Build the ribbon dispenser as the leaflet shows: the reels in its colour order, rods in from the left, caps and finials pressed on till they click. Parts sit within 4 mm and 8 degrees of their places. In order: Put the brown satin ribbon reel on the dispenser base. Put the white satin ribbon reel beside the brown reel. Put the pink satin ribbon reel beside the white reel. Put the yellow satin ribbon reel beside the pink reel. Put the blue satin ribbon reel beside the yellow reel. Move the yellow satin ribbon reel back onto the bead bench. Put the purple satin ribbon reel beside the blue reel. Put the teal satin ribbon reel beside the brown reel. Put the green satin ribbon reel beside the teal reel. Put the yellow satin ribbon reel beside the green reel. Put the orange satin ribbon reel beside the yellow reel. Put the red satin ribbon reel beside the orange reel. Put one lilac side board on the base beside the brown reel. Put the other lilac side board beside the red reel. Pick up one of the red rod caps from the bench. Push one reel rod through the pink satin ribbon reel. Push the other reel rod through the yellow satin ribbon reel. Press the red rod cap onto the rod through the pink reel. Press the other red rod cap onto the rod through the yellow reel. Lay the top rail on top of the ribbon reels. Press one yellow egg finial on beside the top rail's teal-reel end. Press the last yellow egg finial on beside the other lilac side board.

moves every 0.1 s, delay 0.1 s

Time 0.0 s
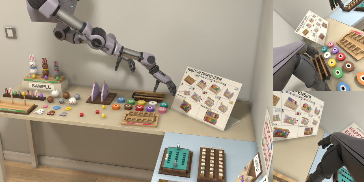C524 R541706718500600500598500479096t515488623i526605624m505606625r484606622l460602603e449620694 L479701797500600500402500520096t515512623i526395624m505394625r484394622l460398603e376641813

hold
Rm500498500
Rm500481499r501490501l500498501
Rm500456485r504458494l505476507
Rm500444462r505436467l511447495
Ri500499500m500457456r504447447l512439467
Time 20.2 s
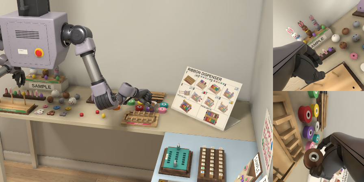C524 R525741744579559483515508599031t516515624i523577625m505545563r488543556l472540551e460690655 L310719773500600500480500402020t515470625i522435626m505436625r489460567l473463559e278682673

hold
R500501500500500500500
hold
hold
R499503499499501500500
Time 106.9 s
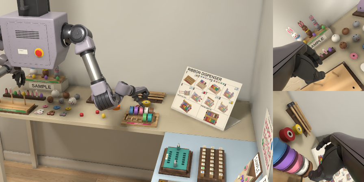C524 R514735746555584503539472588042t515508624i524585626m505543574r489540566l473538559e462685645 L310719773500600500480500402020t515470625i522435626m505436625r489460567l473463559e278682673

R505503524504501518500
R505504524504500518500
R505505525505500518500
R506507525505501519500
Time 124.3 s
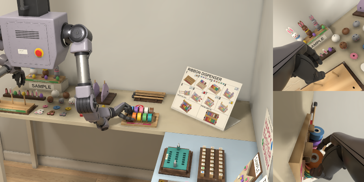C524 R496749726593536494518469593031t515514624i523576625m505545563r488543556l472540551e438690641 L310719773500600500480500402020t515470625i522435626m505436625r489460567l473463559e278682673

Rt500501500i500499500
Rt500499500i500501500
hold
Rt501500500i500501500
Rt500499500
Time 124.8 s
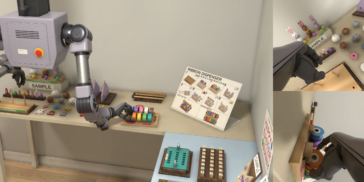C524 R496749726593536494518469593035t514511625i523578626m505545563r488543556l472540551e438690641 L310719773500600500480500402020t515470625i522435626m505436625r489460567l473463559e278682673

Rt500496500i500504500m500500501
Rt500493500i501508500m500499505r500498504l500499504
Rt501496500m500500506r500499505l501498506
Ri500503500m500500506r500499505l501498507
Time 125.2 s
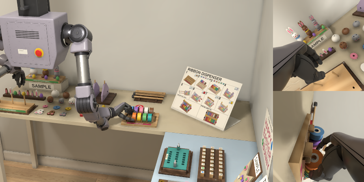C524 R496749726593536494518469593042t514507625i524584626m505544565r488542558l473539553e438690641 L310719773500600500480500402020t515470625i522435626m505436625r489460567l473463559e278682673

Rt500501500m500500506r500499506
Rm500499505l500500503
R500493500t500501500r500499504
R500480501500500501500t500501500m500500502
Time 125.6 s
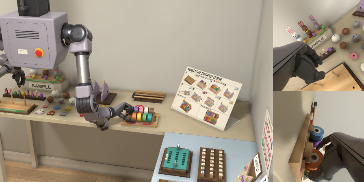C524 R496748726593536494518469593042t515507625i524585626m505543573r489540565l473538559e438690641 L310719773500600500480500402020t515470625i522435626m505436625r489460567l473463559e278682673

R502471505501500505500
R504469511502500511500
R506474517502500516500
R506482519503500518500
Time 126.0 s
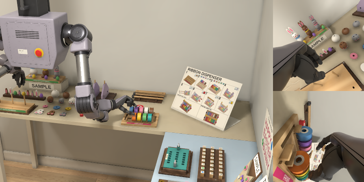C524 R497738729588546495522470593042t515507625i524585626m505544574r489540566l473538559e438687637 L310719773500600500480500402020t515470625i522435626m505436625r489460567l473463559e278682673

R506489519503499519500
R506495518503499518500
R506497519503500518500
R506498519503500519500
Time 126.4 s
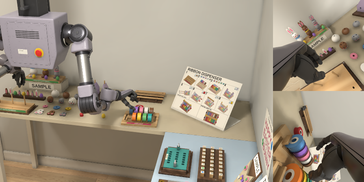C524 R499735736573568498528473592042t515507625i524585626m505544574r489540566l473538559e442688638 L310719773500600500480500402020t515470625i522435626m505436625r489460567l473463559e278682673

R506499519503500519500
R507500518503500518500
R507500518503500518500
R507500518503500519500
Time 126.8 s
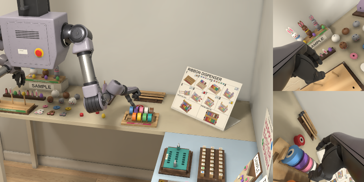C524 R501736744552585501535477591042t515507625i524585626m505544574r489540566l473538559e448689643 L310719773500600500480500402020t515470625i522435626m505436625r489460567l473463559e278682673

R507500518502499519500
R507499519502499519500
R507500519503500519500
R508501519503500520500
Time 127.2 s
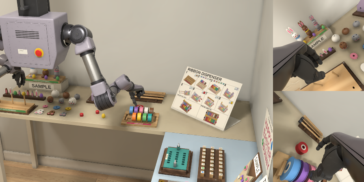C524 R503736752528596505539484591042t515507625i524585626m505544574r489540566l473538559e460687648 L310719773500600500480500402020t515470625i522435626m505436625r489460567l473463559e278682673

R507504518503500519500
R507507518503500519500
R507512518502500519500
R508516518503499519500
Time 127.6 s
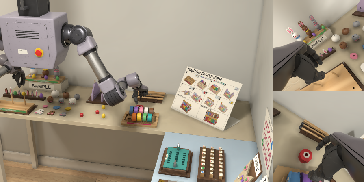C524 R505739760500600509542492590042t515507625i524585626m505544574r489540566l473538559e472684654 L310719773500600500480500402020t515470625i522435626m505436625r489460567l473463559e278682673

R508519518503499518500
R507522517503500518500
R506520515502500516500
R504518511502500511500
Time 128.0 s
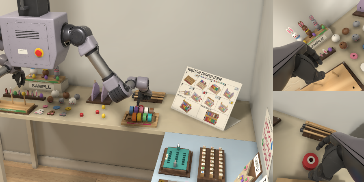C524 R507747768474596512543500590042t515507625i524585626m505544574r489540566l473538559e477683665 L310719773500600500480500402020t515470625i522435626m505436625r489460567l473463559e278682673

R502513506501500506500
R500507502
hold
R500500500
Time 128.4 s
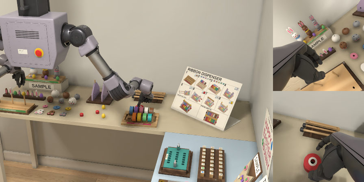C524 R507751770467593513542502591042t515507625i524585626m505544574r489540566l473538559e478684671 L310719773500600500480500402020t515470625i522435626m505436625r489460567l473463559e278682673

hold
R500505500
R500512499
R500516500
R500516500
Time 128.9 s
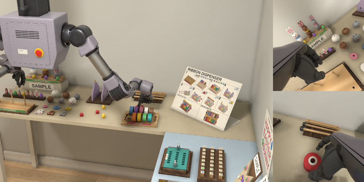C524 R507753770467593513542502591042t515507625i524585626m505544574r489540566l473538559e477685672 L310719773500600500480500402020t515470625i522435626m505436625r489460567l473463559e278682673

R500512500
R500507499
hold
hold
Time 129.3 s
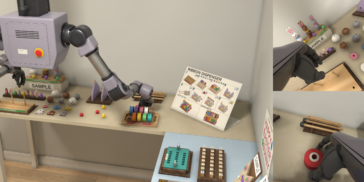C524 R507758770467593513542502591042t515507625i524585626m505544574r489540566l473538559e475686675 L310719773500600500480500402020t515470625i522435626m505436625r489460567l473463559e278682673

hold
Rt500501500i500497500
Rt500505500i499493500
Rt500508500i499490500
Rt500509500i499489500
Rt500509500i500499500
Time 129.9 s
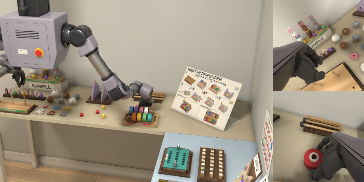C524 R507758770467594513542502591035t515511625i523579626m505544574r489540566l473538559e475686674 L310719773500600500480500402020t515470625i522435626m505436625r489460567l473463559e278682673

Rt501509499i499489498m500500499r500500499l500500499
Rt502522497i498477494m500500497r500500497l500500498
Rt503531492i497465488
R499493499i497467489m500500497r500500497l500500498
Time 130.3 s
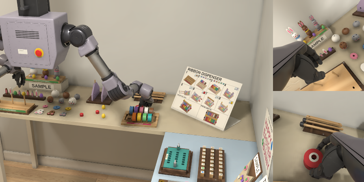C524 R507758770467594513542502591032t514514625i523577626m505544573r489540565l473538558e475686674 L310719773500600500480500402020t515470625i522435626m505436625r489460567l473463559e278682673

R499480497500500498500t504535491i497465488m500500497r500500497l500500498
R497470492499500493500t506535491m500500497l500500498
R492466484498500486500m500500497r500500497l500500498
R488468479498500482500m500500497r500501497l500500498
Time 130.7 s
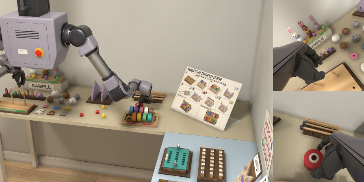C524 R507750768474596512543500590031t512514624i523575625m505544569r489540561l473538555e477684665 L310719773500600500480500402020t515470625i522435626m505436625r489460567l473463559e278682674

R486470477498500481500
R488475478498500481500t507535491m500500497r500501497l500501498
R488478479497500481500
R487483478497500481500
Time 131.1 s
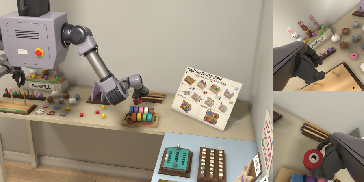C524 R503739759498599510542492590031t512514624i523575625m505544566r488541558l473538554e474683654 L310719773500600500480500402020t515470625i522435626m505436625r489460567l473463559e278682674

R488486478497501480500t508535491m500501498r500501499l500501498
R488489477497501480500
R488493478497500481500
R489497478497500480500
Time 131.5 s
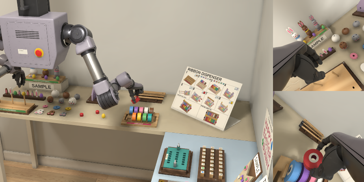C524 R499732750525597506540484591031t514514625i523575625m505545563r488542556l472539551e463685645 L310719773500600500480500402020t515470625i522435626m505436625r489460567l473463559e278682673

R489501477497500480500
R488504477497500480500
R489506477497500480500
R489507477497500480500
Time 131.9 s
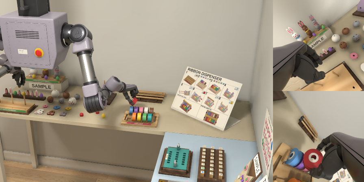C524 R496731741551586502534477591031t515514625i523575625m505545563r488542556l472539551e447687638 L310719773500600500480500402020t515470625i522435626m505436625r489460567l473463559e278682673

R489508477497500480500
R489510478498500481500
R490513478498500481500
R492518483498500485500
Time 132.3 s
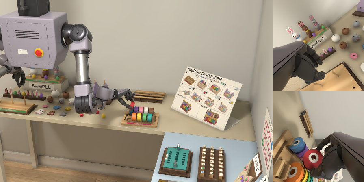C524 R492733731573568499527472592031t515514625i523575625m505545563r488542556l472539551e437685633 L310719773500600500480500402020t515470625i522435626m505436625r489460567l473463559e278682673

R495523490498499491500
R498520497
R500510499500500499500
hold
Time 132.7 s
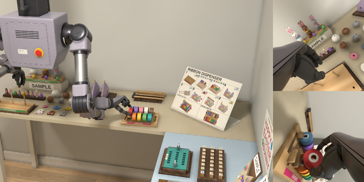C524 R490741726583556498523470593031t515514625i523575625m505545563r488542556l472539551e435685632 L310719773500600500480500402020t515470625i522435626m505436625r489460567l473463559e278682673

R500500500
hold
R500502501500501501500
R500507501499503501500
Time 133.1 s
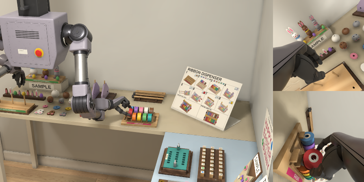C524 R490742726583556498523470593031t515514625i523575625m505545563r488542556l472539551e435685633 L310719773500600500480500402020t515470625i522435626m505436625r489460567l473463559e278682673

R501508501499503501500
R502505501
R502503500500501497500
R499505500499501491500
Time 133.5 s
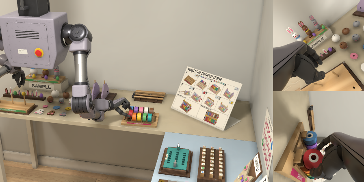C524 R491744726582557495526471592031t515514625i523575625m505545563r488542556l472539551e434687635 L310719773500600500480500402020t515470625i522435626m505436625r489460567l473463559e278682673

R494508501498500487500
R493509501498500486500
R494509501498500488500
R496509501498500492500
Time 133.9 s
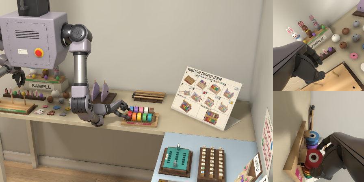C524 R489747727592539493521469593031t515514625i523575625m505545563r488542556l472539551e431690640 L310719773500600500480500402020t515470625i522435626m505436625r489460567l473463559e278682673

R498507501499500495500
R499503500
hold
hold
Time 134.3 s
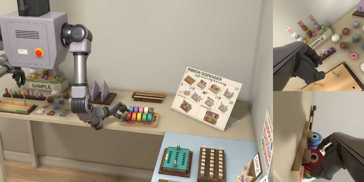C524 R488749727593535493519468593031t515514625i523575625m505545563r488542556l472539551e431691642 L310719773500600500480500402020t515470625i522435626m505436625r489460567l473463559e278682673

Rt504527494i498474492l500501500
Rt501509499i499491499
Rt500499500i500501500l500499500
Rl500499500
hold
Rt501500500i500501500
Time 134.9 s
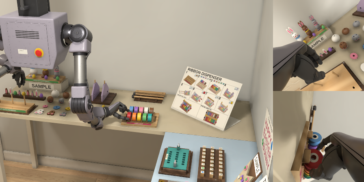C524 R488749727593535493519469593035t514511625i523577626m505545563r488542556l472539551e431691642 L310719773500600500480500402020t515470625i522435626m505436625r489460567l473463559e278682673

Rt500498500i500502500
Rt501495500i501507500m500499503r500499503l500499502
Rt500494500i501508500m500499507r500499505l500499504
Rt500497500i500505500m500499509r500499505l500499505
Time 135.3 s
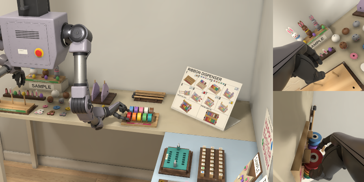C524 R488749727593535493519469593040t515508625i524582626m505544564r488542557l473539552e431691642 L310719773500600500480500402020t515470625i522435626m505436625r489460567l473463559e278682673

Rt500500499r500499506l500499505
Rt500502500m500500505r500499505l500499504
R500498500r500499504l500500503
R501492500l500500502
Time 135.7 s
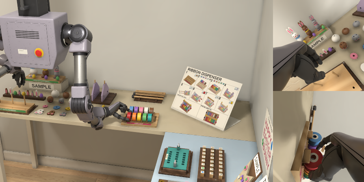C524 R488749727593535493519469593042t515507624i524585626m505543572r489540564l473537557e431691642 L310719773500600500480500402020t515470625i522435626m505436625r489460567l473463559e278682673

R502486500r500500501
R502484500499501500500
R502486501
R501491501
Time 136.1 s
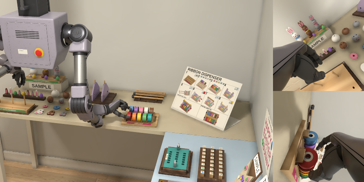C524 R489744727593535492520469593042t515508625i524585626m505543574r489540566l473537559e431690640 L310719773500600500480500402020t515470625i522435626m505436625r489460567l473463559e278682673

hold
hold
hold
hold
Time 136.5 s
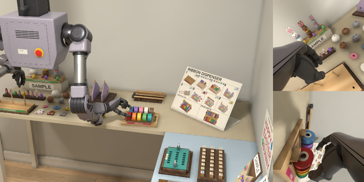C524 R489742727593535491520469593042t515508625i524585626m505543574r489540566l473537559e431689639 L310719773500600500480500402020t515470625i522435626m505436625r489460567l473463559e278682673

Rt500498500i500503500m500500504
Rt500492501i501510501m500502521
Rt500485499i501513500m500522542
Rt500483498i502517498m500555545
Rt500487498i501511498m500554530
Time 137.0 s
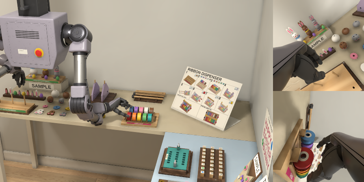C524 R489742727593535491520469593062t515498625i525596626m505552606r489540566l473537559e431689639 L310719773500600500480500402020t515470625i522435626m505436625r489460567l473463559e278682673

Ri501507499m500542510
Rm500519501
Rm500509499
hold
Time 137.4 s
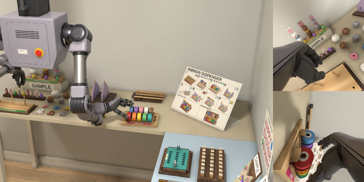C524 R489742727593535491520469593096t515487623i526606624m505605626r489540566l473537559e431689639 L310719773500600500480500402020t515470625i522435626m505436625r489460567l473463559e278682673

hold
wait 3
R506497502498504501500t500508501i499495501m500496500
R513493504495509503500t500511501i499492501m500493500
R518489508492512505500t500513501i499489500m500490500
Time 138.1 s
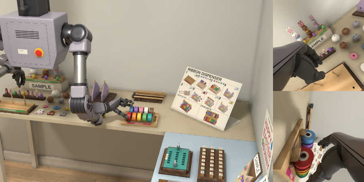C524 R490741727592536487524471593096t515491624i526602625m505605625r489540566l473537559e431690641 L310719773500600500480500402020t515470625i522435626m505436625r489460567l473463559e278682673

R520487509490514506500t500512500i499490500m500489500
R519488509488514507500t500511500i499490500m500489500
R516489510487512509500t500511500i499490500m500489500
R512489512487510511500t500511500i499489500m500489500
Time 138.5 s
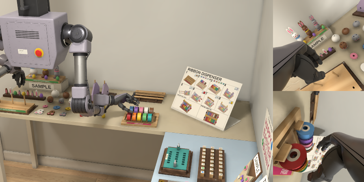C524 R497737729586540468541485590072t515505624i525591625m505593625r489540566l473537559e431693648 L310719773500600500480500402020t515470625i522435626m505436625r489460567l473463559e278682673

R508490512488509513500t500512500i499489500m500489500
R505491513488507514500t500511500i499489500m500489500
R501492515488505515500t500510500i499489500m500489500
R498492517488502516500t500509500i499489500m500489500
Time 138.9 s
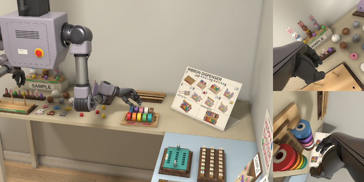C524 R501734733573547450552509585045t515518624i523577625m505580625r489540566l473537559e432697660 L310719773500600500480500402020t515470625i522435626m505436625r489460567l473463559e278682673

R495492519489500516500t500503500i500495500m500490500
R492492520490497517500t500502500i500496500m500496500
R490492522491496517500t500498500i500499500m500501500
R488492522492494517500t501506499i500495499m500498499r500500499l500500499
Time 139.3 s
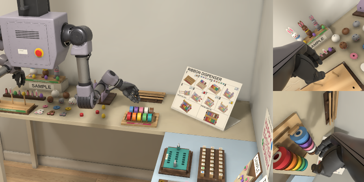C524 R499731740561553442547534581028t515525624i522568625m505568625r489540566l473537559e434699673 L310719773500600500480500402020t515470625i522435626m505436625r489460567l473463559e278682673

R487493523494493517500t500500501i500499500m500499500r500500501l500500501
R486494523494492517500t500501500i500499500m500500501l500500501
R486493523494492517500t500508498i500497499m500497499r500500499l500500499
R486493523494492516500t500501500i500501500m500499500r500499500l500500499
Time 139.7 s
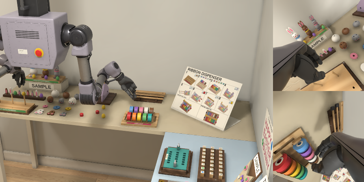C524 R493728749553561442528552580026t515526625i522565625m505568625r489540566l473537560e435699686 L310719773500600500480500402020t515470625i522435626m505436625r489460567l473463559e278682673

R486493523494492517500r500499500l500500499
R485494523495491517500r500500501l500500501
R485494523496490516500
R484494523497490516500
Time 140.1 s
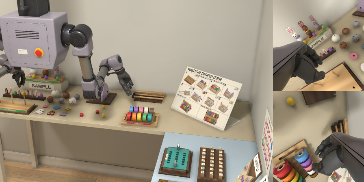C524 R486725760544569443501564577024t515528624i522566625m505567625r489540566l473537559e438696701 L310719773500600500480500402020t515470625i522435626m505436625r489460567l473463559e278682673

R483494524498489516500
R482494525499488515500
R481494525500487514500
R481494524502486514500
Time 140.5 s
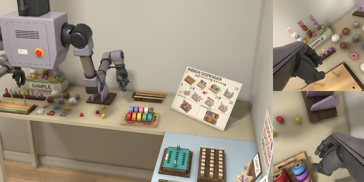C524 R479724769538575446477564573024t515527625i522566625m505567625r489540566l473537560e440693709 L310719773500600500480500402020t515470625i522435626m505436625r489460567l473463559e278682673

R481495524503486514500
R482495524504486514500
R481495524504486513500
R481495524504486513500
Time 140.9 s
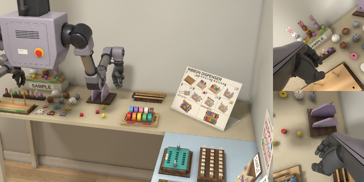C524 R471722780533584456451555568024t515527625i522566625m505567625r489540566l473537560e440690716 L310719773500600500480500402020t515470625i522435626m505436625r489460567l473463559e278682673

R481495524504485513500
R482495523504485513500
R482495523505485513500
R482495522506486512500
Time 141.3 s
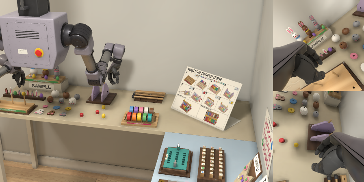C524 R463720790525591467429540557024t515527625i522566625m505567625r489540566l473537560e441686723 L310719773500600500480500402020t515470625i522435626m505436625r489460567l473463559e278682673

R482495521507486511500
R481496521508486511500
R482496520508486511500
R482496520508486511500
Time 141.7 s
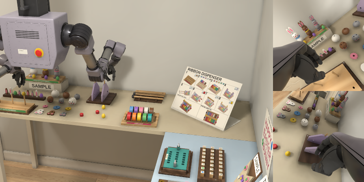C524 R455718800515597480413523544024t515527625i522566625m505567625r489540566l473537560e442682729 L310719773500600500480500402020t515470625i522435626m505436625r489460567l473463559e278682673

R483498520509486510500
R483508519509486510500
R484519516509487509500
R488525511507491507500
